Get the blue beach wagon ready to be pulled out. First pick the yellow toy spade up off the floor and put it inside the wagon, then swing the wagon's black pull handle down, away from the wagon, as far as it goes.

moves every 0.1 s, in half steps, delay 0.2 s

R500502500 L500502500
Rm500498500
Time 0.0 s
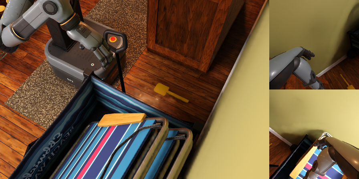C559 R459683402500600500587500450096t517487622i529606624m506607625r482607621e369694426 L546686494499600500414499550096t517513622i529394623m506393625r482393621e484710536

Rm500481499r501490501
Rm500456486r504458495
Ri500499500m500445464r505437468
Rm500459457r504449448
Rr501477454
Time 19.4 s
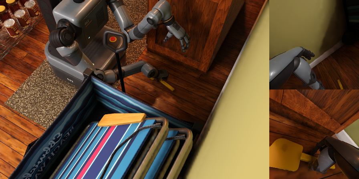C559 R535894511504600499588497547012t516525623i525564625m506544568r487541560e435820467 L546782494499600500414499550096t517513622i529394623m506393625r482393621e484807536

R548496458486492487500t501494500i501509500m500500505r500499505
R540500463488492488500m500500504
R531504472490494489500r500500502
R525506477492496493500
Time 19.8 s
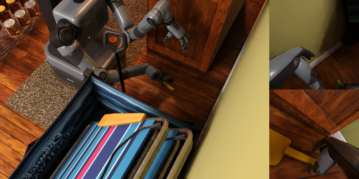C559 R545892503512599491585494552028t516515623i526576625m506544572r487540564e440816467 L546782494499600500414499550096t517513622i529394623m506393625r482393621e484807536

R514506487496498495500m500500501
hold
hold
Rt500502500i500498500
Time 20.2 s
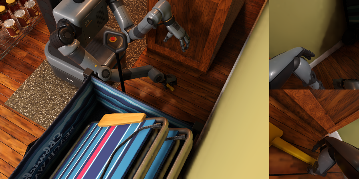C559 R550893498518597486583493555029t517515623i526577625m506544574r487540566e443814468 L546782494499600500414499550096t517513622i529394623m506393625r482393621e484807536

R500506500t500505500i500495500
R500512500
R502514501t500504500i500495500
R502514501t500504500
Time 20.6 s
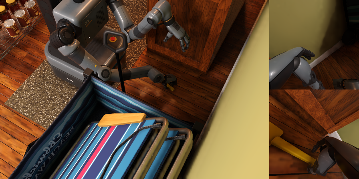C559 R550894498518597486583492555023t517518623i526573625m506544575r487540566e443814469 L546782494499600500414499550096t517513622i529394623m506393625r482393621e484807536

R502514501i500496499m500500499
R500514500t500499500i500499500m500501500
R501502498t500501500i500498500m500501500
R499502497t501506499i500495499m500500499r500500499
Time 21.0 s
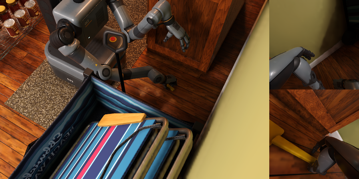C559 R550895498518597486583492555020t517520624i526569625m506544575r487540566e444814470 L546782494499600500414499550096t517513622i529394623m506393625r482393621e484807536

Rt501508499i499493498m500500497r500500497
Rt501508499
Rm500500497r500500497
Rt500503500i500497500m500500497r500500497
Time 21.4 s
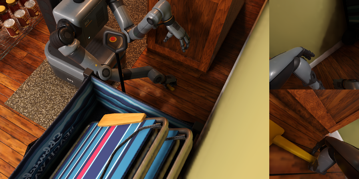C559 R550895498518597485583493555010t517527623i525563623m506544572r487540564e444814470 L546782494499600500414499550096t517513622i529394623m506393625r482393621e484807536

Rt500494501i501508502m500499503r500500504
Rt499493501i501510502
Rm500500504r500500504
Rt500498500i500502500
Ri500499500
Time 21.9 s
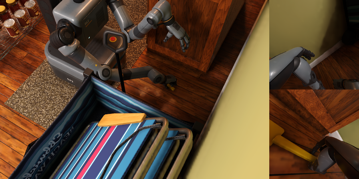C559 R550895498518597486583492555016t517524623i526569625m506543573r487540566e444814470 L546782494499600500414499550096t517513622i529394623m506393625r482393621e484807536

Rt500501500i500498500
hold
Rt500505500i500495500
Ri499494500
Rt500505500i499494500
Rt500504500i499494500
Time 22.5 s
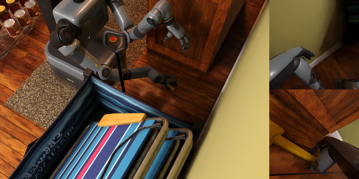C559 R550895498518597486583493555014t517525624i525567625m506544575r487540567e444814470 L546782494499600500414499550096t517513622i529394623m506393625r482393621e484807536

Rt500504500i500494500
Rt500504500
Rt500503499i499495498
Rt501505499i500494498m500500497r500500497
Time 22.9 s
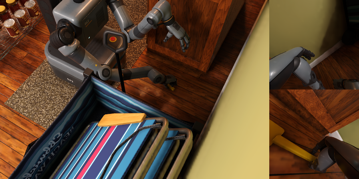C559 R550895498518597486583492555009t517528624i525563626m506544575r487540567e444814470 L546782494499600500414499550096t517513622i529394623m506393625r482393621e484807536

hold
Rt501507498i500493498m500500497r500500497
Rm500500497r500500497
hold
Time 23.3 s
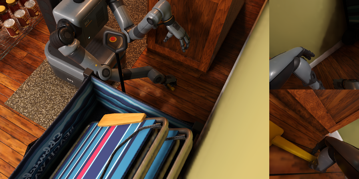C559 R550895498518597486583493555008t517528624i525562625m506544572r487540564e444814470 L546782494499600500414499550096t517513622i529394623m506393625r482393621e484807536

Rt501506499m500500497r500501498
R500500500 L500500500
R500492500e500488496 L500492500e504486498
R501482498m500500498r500501498e502474497 L500480500e504472498
R503468499e501462498 L500468500e501460498
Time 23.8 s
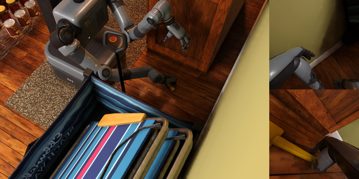C559 R550894498518597486583493555008t516528624i525561625m506544568r487541561e444813470 L546781494499600500414499550096t517513622i529394623m506393625r482393621e485806536

R502458501e499458495 L500458500e504452498
R501448503e497456489 L500448500e507446495
R500452500e497456489 L500450500e507448495
R500456500e498456492 L500454500e505450496
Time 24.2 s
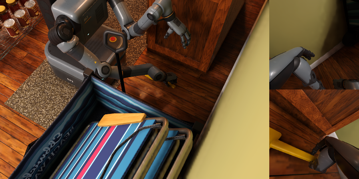C559 R550886498518597486583492555008t516528624i525561625m506544567r487542559e444807470 L546774494499600500414499550096t517513622i529394623m506393625r482393621e485800535

R501458498e499456495 L500458500e504452498
R501458498e499456495 L498460499e502454497
R500460500e499458495 L500462500e502454497
R500464500e499458497 L500464500e503456499
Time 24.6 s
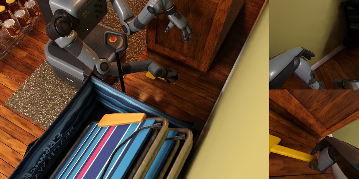C559 R550875498518597486583492555008t516528624i525561625m506544567r487542559e443796469 L546762494499600500414499550096t517513622i529394623m506393625r482393621e485787535

R500462500e500456496 L499460502e504454498
R500460500e500456496 L499458502e504452498
R500458500e500456496 L500458500e504452498
R500460500e499456497 L500460500e504452498
